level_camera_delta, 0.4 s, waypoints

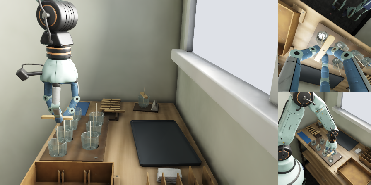R -196 262 721, 0 100 1, -5 -1 100, 15, tips 0 -21 147, 10 7 148, -10 7 148. Base. Camera 390, 1 26 97, 100 -4 0

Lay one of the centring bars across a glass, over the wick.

R501514494500500500497t500502499i500499500m500499500
